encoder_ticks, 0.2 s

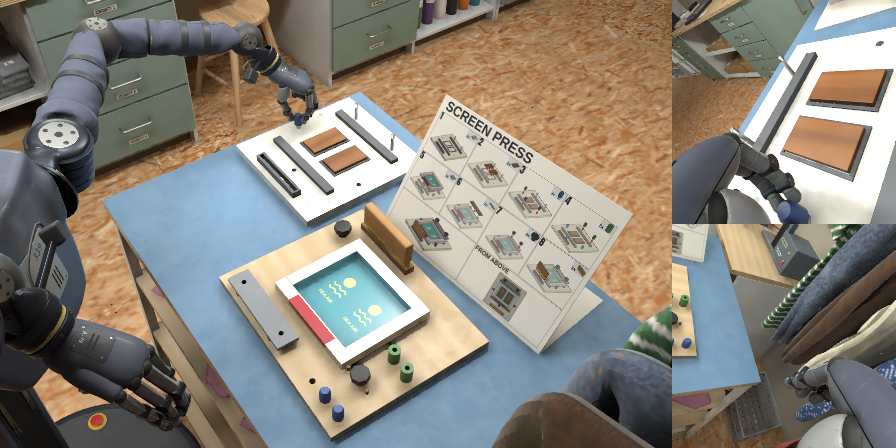R joints 122 58 -67 131 -80 105 -106, 362 -201 1199, 0 0 -100, 100 0 0, 96, tips 15 -12 123, 21 106 124, 4 106 125, -13 107 122, -28 104 102. L joints 77 105 -91 77 116 -43 -31, 374 707 914, 2 -1 -100, -99 -13 -2, 13, tips 15 -31 124, 24 -60 126, 6 -60 126, -10 -43 56, -22 -41 51. Torso joints 658. Base. Camera 659 -585 1933, -10 68 -72, 99 15 0
3433,2712,1280,3542,1138,3246,839,96,15,-12,123,21,106,124,4,106,125,-13,107,122,-28,104,102,2919,3241,1013,2929,3368,1562,1695,13,15,-31,124,24,-60,126,6,-60,126,-10,-43,56,-22,-41,51,658,0,0,2048

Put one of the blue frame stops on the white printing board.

3433,2713,1280,3542,1138,3246,838,96,15,-12,123,21,106,124,4,106,125,-13,107,122,-28,104,102,2918,3239,1009,2928,3371,1566,1692,0,16,-38,122,23,-55,124,6,-56,124,-10,-43,56,-21,-41,51,659,0,0,2048
